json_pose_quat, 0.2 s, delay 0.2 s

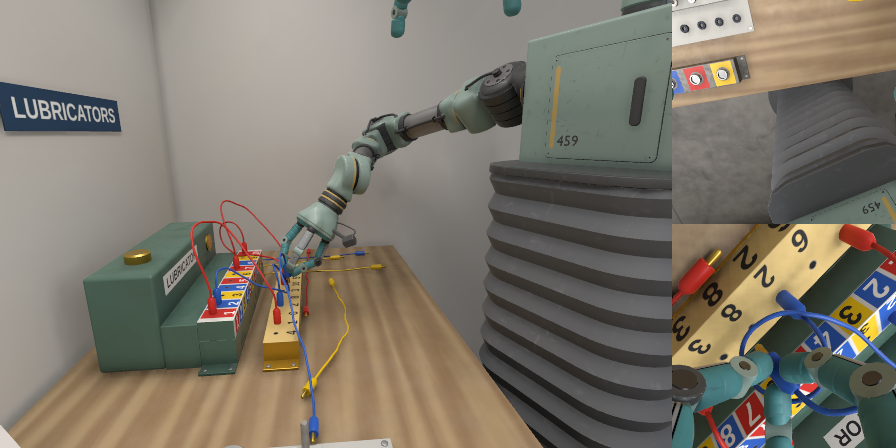R 476 -376 110, 64 0 -77, 77 0 64, 11, tips 0 -17 147, 11 0 142, -12 2 144. L 382 -22 519, 0 0 -100, 0 -100 0, 142, tips 0 82 147, 71 -41 147, -71 -41 147. Base. Camera 689 376 384, -39 -89 -23, -91 40 -3
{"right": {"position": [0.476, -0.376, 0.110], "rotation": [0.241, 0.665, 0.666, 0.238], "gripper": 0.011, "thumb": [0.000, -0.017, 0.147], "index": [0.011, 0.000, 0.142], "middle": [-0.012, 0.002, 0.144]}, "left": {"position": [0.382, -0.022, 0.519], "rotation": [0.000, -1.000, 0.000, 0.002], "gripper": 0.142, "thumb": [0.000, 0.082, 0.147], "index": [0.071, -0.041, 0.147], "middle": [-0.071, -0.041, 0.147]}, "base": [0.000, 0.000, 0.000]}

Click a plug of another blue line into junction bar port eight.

{"right": {"position": [0.488, -0.381, 0.097], "rotation": [0.271, 0.653, 0.655, 0.267], "gripper": 0.000, "thumb": [0.000, -0.015, 0.146], "index": [-0.006, -0.002, 0.133], "middle": [0.006, -0.004, 0.133]}, "left": {"position": [0.382, -0.023, 0.519]}}
